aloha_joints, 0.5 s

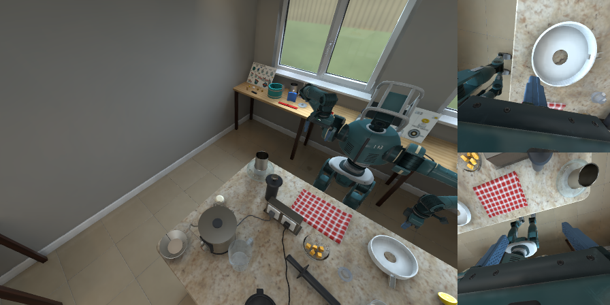R joints 159 39 -122 93 -40 106 -134, 355 -218 486, 0 0 -100, 0 -100 0, 110. L joints 116 89 -114 131 -91 90 -48, 322 357 167, 6 2 -100, 100 1 6, 0. Torso joints 498. Base. Camera 1279 53 1161, -49 -53 -69, -71 70 -3
[2.026, 1.557, -1.983, 2.293, -1.592, 1.569, -0.830, 0.00, 2.783, 0.687, -2.126, 1.620, -0.691, 1.858, -2.342, 1.00, 0.498, 0.000, 0.000, 0.000]

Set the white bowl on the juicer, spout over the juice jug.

[1.866, 1.625, -2.076, 2.236, -1.765, 1.382, -0.916, 0.31, 2.783, 0.688, -2.126, 1.620, -0.692, 1.858, -2.342, 1.00, 0.498, 0.000, 0.000, 0.000]
